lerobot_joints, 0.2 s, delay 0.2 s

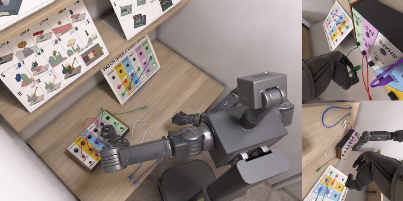R joints 56 20 -115 121 -36 -53 16, 336 124 980, 88 32 -36, -33 94 3, 12, tips 14 22 90, 14 57 92, 6 37 62, -9 33 56, -18 33 50. L joints 62 85 -128 104 -52 -62 74, 389 542 930, 49 81 -33, -86 51 0, 0, tips 16 -29 90, 15 -47 92, 6 -38 53, -9 -35 47, -18 -35 42. Torso joints 843. Base. Camera -187 516 2187, 46 -21 -86, -32 -95 6
{"right_j1.pos": 56.1, "right_j2.pos": 20.3, "right_j3.pos": -115.3, "right_j4.pos": 121.4, "right_j5.pos": -35.6, "right_j6.pos": -53.2, "right_j7.pos": 16.1, "right_grip.pos": 15, "right_thumb_x.pos": 14.0, "right_thumb_y.pos": 22.2, "right_thumb_z.pos": 90.4, "right_index_x.pos": 14.2, "right_index_y.pos": 56.7, "right_index_z.pos": 91.7, "right_middle_x.pos": 5.7, "right_middle_y.pos": 36.8, "right_middle_z.pos": 61.8, "right_ring_x.pos": -8.6, "right_ring_y.pos": 33.5, "right_ring_z.pos": 55.5, "right_little_x.pos": -17.8, "right_little_y.pos": 33.3, "right_little_z.pos": 49.9, "left_j1.pos": 61.9, "left_j2.pos": 85.1, "left_j3.pos": -127.6, "left_j4.pos": 104.0, "left_j5.pos": -52.0, "left_j6.pos": -62.1, "left_j7.pos": 73.6, "left_grip.pos": 0, "left_thumb_x.pos": 15.8, "left_thumb_y.pos": -29.2, "left_thumb_z.pos": 90.2, "left_index_x.pos": 15.5, "left_index_y.pos": -46.6, "left_index_z.pos": 91.7, "left_middle_x.pos": 5.6, "left_middle_y.pos": -37.6, "left_middle_z.pos": 53.1, "left_ring_x.pos": -8.8, "left_ring_y.pos": -35.4, "left_ring_z.pos": 47.3, "left_little_x.pos": -18.4, "left_little_y.pos": -35.0, "left_little_z.pos": 42.5, "t1.pos": 842.6, "forward.pos": 0.0, "left.pos": 0.0, "turn_left.pos": 0.0}

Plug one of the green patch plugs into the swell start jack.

{"right_j1.pos": 56.1, "right_j2.pos": 20.3, "right_j3.pos": -115.3, "right_j4.pos": 121.4, "right_j5.pos": -35.7, "right_j6.pos": -53.2, "right_j7.pos": 16.2, "right_grip.pos": 15, "right_thumb_x.pos": 14.2, "right_thumb_y.pos": 22.1, "right_thumb_z.pos": 90.3, "right_index_x.pos": 14.1, "right_index_y.pos": 57.4, "right_index_z.pos": 91.5, "right_middle_x.pos": 5.7, "right_middle_y.pos": 36.8, "right_middle_z.pos": 61.9, "right_ring_x.pos": -8.6, "right_ring_y.pos": 33.4, "right_ring_z.pos": 55.5, "right_little_x.pos": -18.3, "right_little_y.pos": 33.5, "right_little_z.pos": 49.2, "left_j1.pos": 61.4, "left_j2.pos": 83.9, "left_j3.pos": -127.7, "left_j4.pos": 102.6, "left_j5.pos": -51.7, "left_j6.pos": -62.4, "left_j7.pos": 74.5, "left_grip.pos": 0, "left_thumb_x.pos": 17.8, "left_thumb_y.pos": -49.7, "left_thumb_z.pos": 77.1, "left_index_x.pos": 20.6, "left_index_y.pos": -27.7, "left_index_z.pos": 78.2, "left_middle_x.pos": 5.7, "left_middle_y.pos": -37.7, "left_middle_z.pos": 53.1, "left_ring_x.pos": -9.0, "left_ring_y.pos": -35.6, "left_ring_z.pos": 47.2, "left_little_x.pos": -18.0, "left_little_y.pos": -35.1, "left_little_z.pos": 42.3, "t1.pos": 842.6, "forward.pos": 0.0, "left.pos": 0.1, "turn_left.pos": 0.0}
